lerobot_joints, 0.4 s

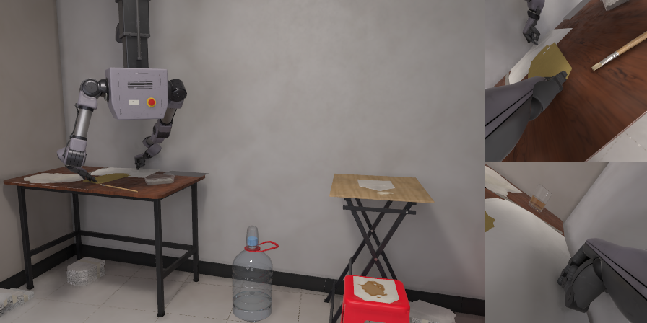R joints 41 -4 35 43 -33 -59, 698 -121 764, 26 17 -95, 80 51 31, 0, tips 21 44 80, 20 39 121, 5 44 74, -11 40 66, -27 38 60. L joints -13 16 109 40 -73 -49, 356 278 745, -5 7 -100, -62 78 8, 30, tips 56 -104 74, 30 -142 99, 5 -156 99, -20 -145 98, -44 -122 85. Torso joints 482. Base. Camera -2119 425 1279, 89 -43 -17, -44 -90 0
{"right_j1.pos": 40.6, "right_j2.pos": -4.4, "right_j3.pos": 35.2, "right_j4.pos": 43.0, "right_j5.pos": -33.5, "right_j6.pos": -58.8, "right_grip.pos": 0, "right_thumb_x.pos": 21.0, "right_thumb_y.pos": 44.2, "right_thumb_z.pos": 80.4, "right_index_x.pos": 19.7, "right_index_y.pos": 38.9, "right_index_z.pos": 120.6, "right_middle_x.pos": 5.0, "right_middle_y.pos": 44.0, "right_middle_z.pos": 74.1, "right_ring_x.pos": -11.3, "right_ring_y.pos": 39.9, "right_ring_z.pos": 66.4, "right_little_x.pos": -27.0, "right_little_y.pos": 37.6, "right_little_z.pos": 59.6, "left_j1.pos": -13.1, "left_j2.pos": 16.1, "left_j3.pos": 108.7, "left_j4.pos": 39.6, "left_j5.pos": -72.8, "left_j6.pos": -49.5, "left_grip.pos": 31, "left_thumb_x.pos": 55.5, "left_thumb_y.pos": -103.6, "left_thumb_z.pos": 74.0, "left_index_x.pos": 30.1, "left_index_y.pos": -141.6, "left_index_z.pos": 99.3, "left_middle_x.pos": 5.0, "left_middle_y.pos": -155.9, "left_middle_z.pos": 98.9, "left_ring_x.pos": -20.1, "left_ring_y.pos": -144.5, "left_ring_z.pos": 97.5, "left_little_x.pos": -44.3, "left_little_y.pos": -121.9, "left_little_z.pos": 85.4, "t1.pos": 482.5, "forward.pos": 0.0, "left.pos": 0.0, "turn_left.pos": 0.0}

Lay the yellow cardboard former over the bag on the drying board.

{"right_j1.pos": 40.1, "right_j2.pos": -4.3, "right_j3.pos": 35.8, "right_j4.pos": 42.7, "right_j5.pos": -33.6, "right_j6.pos": -58.6, "right_grip.pos": 0, "right_thumb_x.pos": 20.6, "right_thumb_y.pos": 43.8, "right_thumb_z.pos": 80.7, "right_index_x.pos": 19.9, "right_index_y.pos": 38.0, "right_index_z.pos": 120.4, "right_middle_x.pos": 5.0, "right_middle_y.pos": 44.0, "right_middle_z.pos": 74.0, "right_ring_x.pos": -11.2, "right_ring_y.pos": 39.9, "right_ring_z.pos": 66.3, "right_little_x.pos": -26.9, "right_little_y.pos": 37.6, "right_little_z.pos": 59.5, "left_j1.pos": -13.6, "left_j2.pos": 16.6, "left_j3.pos": 108.5, "left_j4.pos": 39.4, "left_j5.pos": -72.8, "left_j6.pos": -49.4, "left_grip.pos": 29, "left_thumb_x.pos": 55.8, "left_thumb_y.pos": -103.5, "left_thumb_z.pos": 73.9, "left_index_x.pos": 30.1, "left_index_y.pos": -144.0, "left_index_z.pos": 94.8, "left_middle_x.pos": 5.0, "left_middle_y.pos": -149.3, "left_middle_z.pos": 106.5, "left_ring_x.pos": -19.8, "left_ring_y.pos": -144.7, "left_ring_z.pos": 97.4, "left_little_x.pos": -44.1, "left_little_y.pos": -122.1, "left_little_z.pos": 85.3, "t1.pos": 482.1, "forward.pos": -0.1, "left.pos": 0.0, "turn_left.pos": 0.0}
